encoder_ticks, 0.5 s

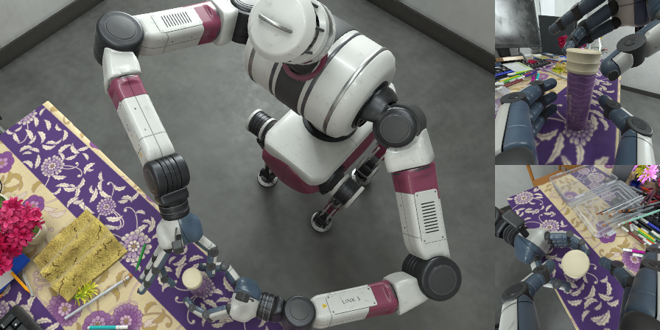R joints 150 17 71 93 -90 -34 114, 752 110 873, 41 59 -70, 85 -53 5, 68, tips 0 -44 145, 23 101 131, 0 42 147, -23 101 131. L joints 80 52 130 98 139 29 -167, 752 124 804, 44 -90 -7, -90 -44 0, 64, tips 0 42 145, 23 -40 147, 0 -40 147, -23 -40 147. Torso joints 7. Camera 790 326 1757, -32 -31 -90, -68 73 -1
3758,2236,2857,3105,1028,1659,3342,68,0,-44,145,23,101,131,0,42,147,-23,101,131,2963,2636,3527,3165,3635,2381,144,64,0,42,145,23,-40,147,0,-40,147,-23,-40,147,7

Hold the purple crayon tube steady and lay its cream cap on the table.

3759,2236,2857,3105,1028,1659,3343,32,0,-25,145,23,103,128,0,22,147,-23,103,128,2962,2636,3528,3165,3635,2381,144,29,0,23,145,23,-20,147,0,-20,147,-23,-20,147,7
